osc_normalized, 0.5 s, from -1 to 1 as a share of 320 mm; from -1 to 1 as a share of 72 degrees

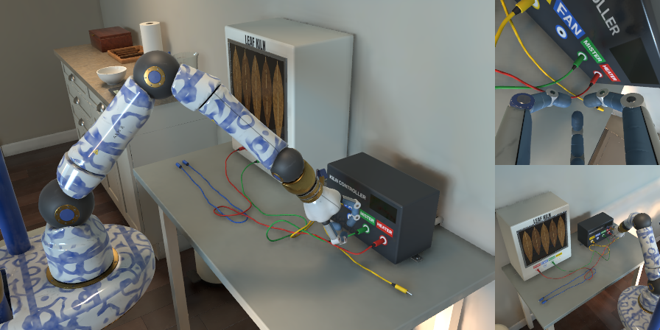R 632 -240 95, 57 -15 -81, 17 -94 29, 22, tips 0 -19 132, 16 9 133, -17 10 133. Base. Camera -9 -946 758, 42 78 -46, 87 -50 -5

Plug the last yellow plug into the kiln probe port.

[0.011, -0.336, -0.079, 0.005, 0.025, -0.115, 0.69, 0.000, 0.000, 0.000, 0.000, 0.000, 0.000, 0.000, 0.000, 0.000, 0.000, 0.000, 0.000]
